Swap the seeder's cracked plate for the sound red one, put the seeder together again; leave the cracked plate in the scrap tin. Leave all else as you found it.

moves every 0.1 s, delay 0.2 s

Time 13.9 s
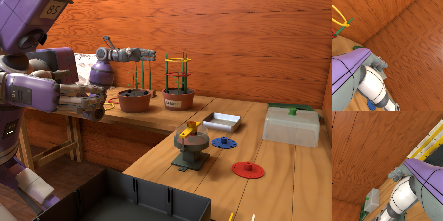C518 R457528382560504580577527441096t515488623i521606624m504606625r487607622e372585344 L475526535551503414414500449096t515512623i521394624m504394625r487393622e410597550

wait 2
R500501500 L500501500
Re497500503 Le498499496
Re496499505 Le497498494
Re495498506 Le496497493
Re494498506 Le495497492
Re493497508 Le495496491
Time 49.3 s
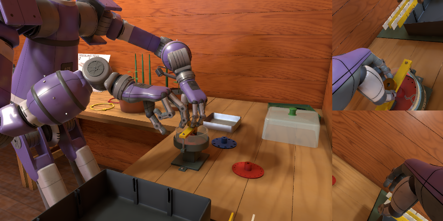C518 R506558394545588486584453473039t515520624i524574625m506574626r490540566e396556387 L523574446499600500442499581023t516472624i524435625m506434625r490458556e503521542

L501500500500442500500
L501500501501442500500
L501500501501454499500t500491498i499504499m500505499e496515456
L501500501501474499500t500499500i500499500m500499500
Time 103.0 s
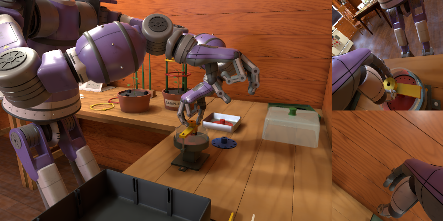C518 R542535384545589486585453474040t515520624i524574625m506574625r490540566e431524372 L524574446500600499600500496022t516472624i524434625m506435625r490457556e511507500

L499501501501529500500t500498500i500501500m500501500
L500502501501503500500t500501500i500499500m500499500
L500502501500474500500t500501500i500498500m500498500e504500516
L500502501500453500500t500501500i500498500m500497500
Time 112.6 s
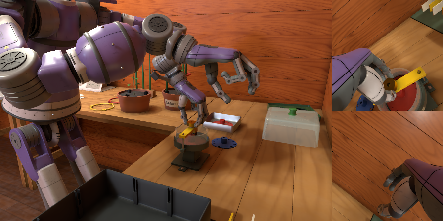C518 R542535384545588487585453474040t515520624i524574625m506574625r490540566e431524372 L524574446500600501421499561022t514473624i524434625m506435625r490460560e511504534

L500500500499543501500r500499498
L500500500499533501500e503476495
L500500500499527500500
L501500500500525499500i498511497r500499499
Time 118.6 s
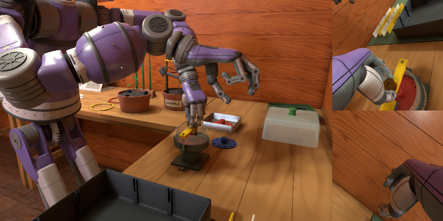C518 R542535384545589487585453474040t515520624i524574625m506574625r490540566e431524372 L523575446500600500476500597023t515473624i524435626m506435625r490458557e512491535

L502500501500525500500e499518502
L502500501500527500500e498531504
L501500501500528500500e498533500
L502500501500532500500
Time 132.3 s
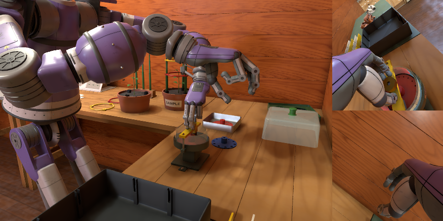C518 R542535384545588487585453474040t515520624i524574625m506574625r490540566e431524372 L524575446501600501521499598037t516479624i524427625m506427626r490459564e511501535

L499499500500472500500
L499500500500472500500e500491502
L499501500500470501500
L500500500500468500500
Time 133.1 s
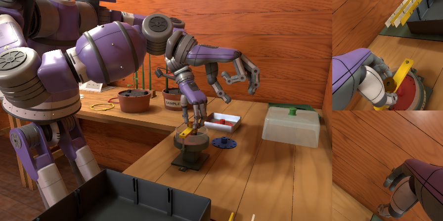C518 R542535384545589486585453474040t515520624i524574625m506574625r490540566e431524372 L524575447499600501432499573037t516479624i524427625m506427626r490460566e510503537

L500500499500442500500e504518455
L501500499501443500500
L500500500501445500500t499499501i500503500m500503500
L498501500501455500500t499496501i500505500m500506500e496515460
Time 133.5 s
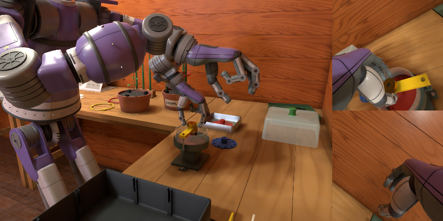C518 R542535384545588486585453474040t515520624i524574625m506574625r490540566e431523372 L524575446499600499400499499037t516479624i524427625m506427626r490460566e511511520

L499501500501467500500i500505500e498504470
L500500500501482500500t500495500i500505500m500506500
L500500500t500499500i500505500m500506500
Li500505500m500506500
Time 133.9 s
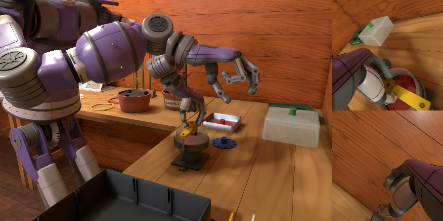C518 R542535384545589487585453474040t515520624i524574625m506574625r490540566e431524372 L524575446500600499413500451028t514476625i524432625m506433626r490460566e510515508

Li500505500m500501499
L500500500500504500500t501493499i500501500m500503499
L500501500500523500500t502484496i499505498m500507497r500500498
L500501500500544500500t502476493i499509497m500511496r500500497e505484534
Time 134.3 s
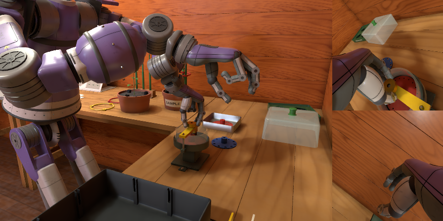C518 R542535384545588486585453474040t515520624i524574625m506574625r490540566e431524372 L524575446500600500413500451026t514477625i524436626m506435626r490460566e510515508

L500500500500555500500t502476493
L500500500500556500500t502475492i498511496m499512495r500500497
L500500500500558500500t502475492r500500497e498481547
L500500500499556501500
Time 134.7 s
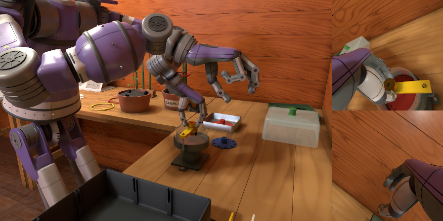C518 R542535384545589487585453474040t515520624i524574625m506574625r490540566e431524372 L524575446500600500403500523023t515474625i524436625m506436625r490459563e512508525

L500500500499554501500t501475492r500500497e496479530
L499500500499551501500e499473515
L499500500499543500500
L500500500499531500500t500476492i499513496r500499498e503476495
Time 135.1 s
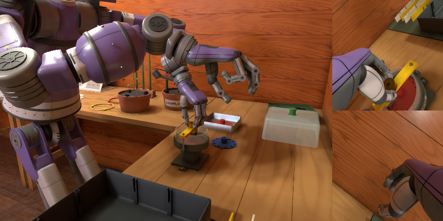C518 R542535384545588486585453474040t515520624i524574625m506574625r490540566e431524372 L524575446500600501441499580022t516473624i523435625m505436625r490459560e511502536

L500500501500525501500
L501500501500523500500t499481494i499511497m501510496r500499498e503486491
L501500500500524500500r500499498e501505498
L501500500500527500500t499482495i498510497m501509496e499524503
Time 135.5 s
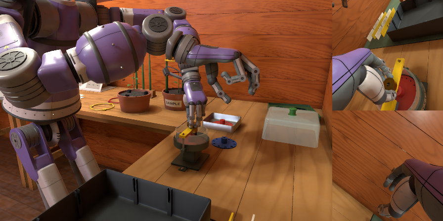C518 R542535384545589487585453474040t515520624i524574625m506574625r490540566e431524372 L524575446499600500482500598022t515473624i524435625m505436625r490459557e512491535

L501500500500530500500t499480494m500510496r500499499e497533502
L500500501500532500500t499482495m499509497e497533496
L500500501500538500500t499479494i498511497m499510496
L501500501500547500500t500477493i498512497m499512496
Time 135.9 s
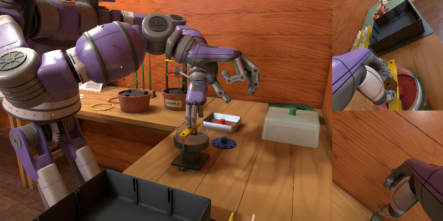C518 R542535384545588486585453474040t515520624i524574625m506574625r490540566e431524372 L524575446500600500522500598023t515474624i524435625m507436625r490457556e511498534

L501500500500555500500t500477492i498513496m500513495
L501500500500556500500e504506445
L500500501500557500500t499478493i498515495
L500500501500557499500e496498441
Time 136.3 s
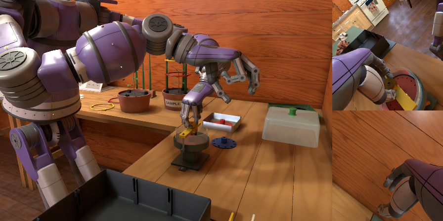C518 R542535384545589486585453474040t515520624i524574625m506574625r490540566e431524372 L524575446499600500580501560022t516472624i523434626m506437626r490457555e512507522

L500500502501551499500t495478493m500511495
L500500503501541499500e493494461
L501500504501527499500t492478492m500508496
L502500504501513499500
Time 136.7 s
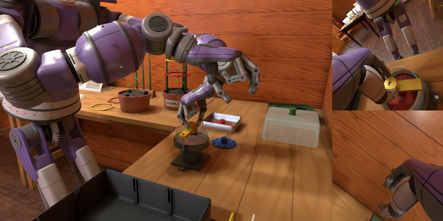C518 R542535384545588487585453474040t515520624i524574625m506574625r490540566e431524372 L523575445499600499599501488021t520473624i522433626m505440625r490457555e510507499

Lt490477492m501506497
Lt494478492i499516495m501508496
hold
Lt498488497i500509498m500506498
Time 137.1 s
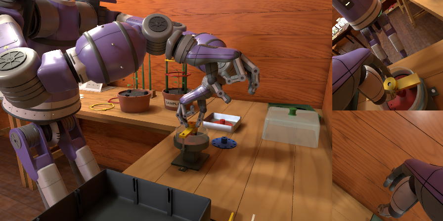C518 R542535384545589487585453474040t515520624i524574625m506574625r490540566e431524372 L523575446499600499596501472021t514472624i523434626m506437625r490457555e509506493

Lt500499500i499501500m499501500
Lt501501500i499499500m499500500
Lt500501500i499498500m500499500
Lt500502500i500498500m500498500
Lt500502500i500498500m500498500
Lt500507500i500493500m501490499r500501503
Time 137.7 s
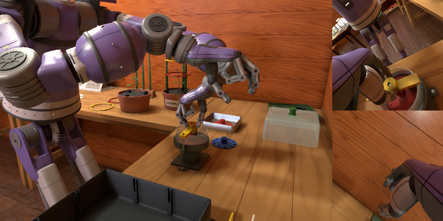C518 R542535384545588487585453474040t515520624i524574625m506574625r490540566e431524372 L524575446499600500596501471026t515474624i523431626m505435626r490457555e509506493

Lt500508500i501493500m501487499r500501505
Lt500506500m502487499r500501506
Li501498499m501496500r500501506
Lm500501500r500501505
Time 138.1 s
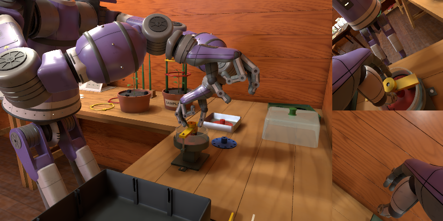C518 R542535384545589487585453474040t515520624i524574625m506574625r490540566e431524372 L524575446500600500596500471039t515480624i523425626m506427625r490458558e509506493

Lr500501504
L500493500t500505500i500495500m500497500
L501477501t500509500i500491500m500492500
L504467505499498499500m500492500
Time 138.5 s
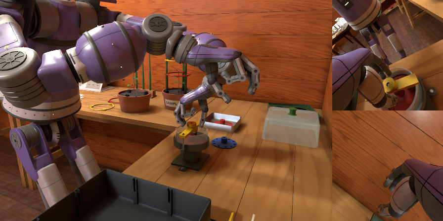C518 R542535384545589487585453474040t515520624i524574625m506574625r490540566e431524372 L524575446500600500596500471044t515483624i524423625m506423625r490460565e509506493

L508469512498494497500
L513477519497489496500e509482534
L516485524496486495500
L518490527495485494500
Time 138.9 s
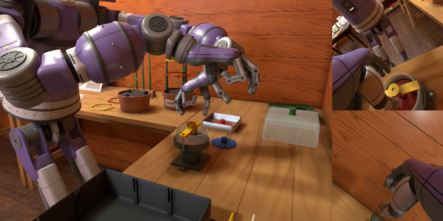C518 R542535384545588487585453474040t515520624i524574625m506574625r490540566e431524372 L526564449502600499597497475061t514491624i524415625m506415625r490460566e512500500

L520492528495484494500
L520493527495484494500
L520492527495485494500
L519492527496485494500e495492535
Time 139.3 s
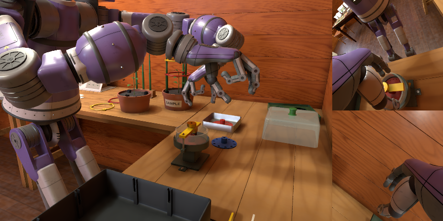C518 R542535384545588487585453474040t515520624i524574625m506574625r490540566e431524372 L534559459511599493599488497061t515491624i524415625m506415625r490460566e514496517

L516494523496487495500
L512495517497490496500
L505498508
hold
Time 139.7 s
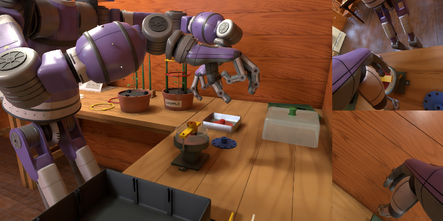C518 R542535384545588487585453474040t515520624i524574625m506574625r490540566e431524372 L542556470522597490596481520061t515491624i524415625m506415625r490460566e512493532

L500500499500500500500
hold
hold
hold
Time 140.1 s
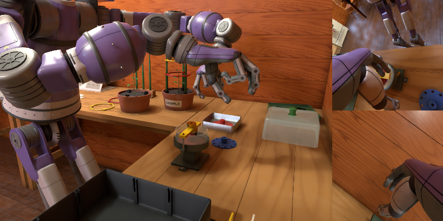C518 R542535384545589487585453474040t515520624i524574625m506574625r490540566e431524372 L544555472524597490595479524061t515491624i524415625m506415625r490460566e512493535

hold
hold
hold
hold
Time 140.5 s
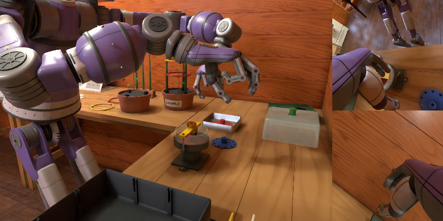C518 R542535384545589487585453474040t515520624i524574625m506574625r490540566e431524372 L544555472524597490595479524061t515491624i524415625m506415625r490460566e512493535

hold
hold
hold
hold
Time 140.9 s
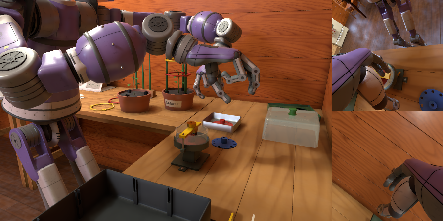C518 R542535384545589487585453474040t515520624i524574625m506574625r490540566e431524372 L544555472524597490595479524061t515491624i524415625m506415625r490460566e512493535

done
